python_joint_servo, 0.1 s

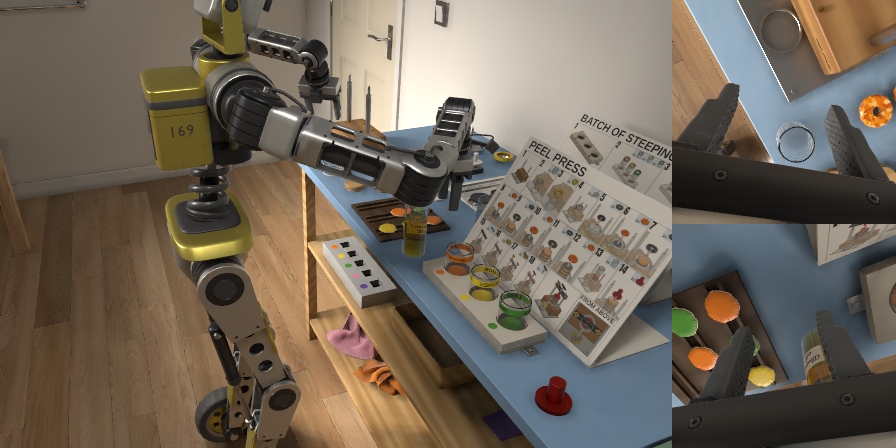R joints 68 31 -69 85 -109 98 -123, 499 -156 115, 0 0 -100, -14 -99 0, 52. L joints 94 78 -100 128 -117 90 -77, 383 367 170, 26 32 -91, 78 -62 0, 72. Torso joints 470. Base. Camera -163 -1164 716, 31 81 -49, 93 -35 0
right.servo_j([1.190, 0.542, -1.199, 1.482, -1.909, 1.704, -2.146])
right.gripper.move(0.052)
left.servo_j([1.638, 1.357, -1.738, 2.239, -2.035, 1.577, -1.339])
left.gripper.move(0.072)
torso.move(0.470)
base.move(0.000, 0.000, 0.000)

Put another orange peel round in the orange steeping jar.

right.servo_j([1.193, 0.432, -1.231, 1.460, -1.929, 1.696, -2.090])
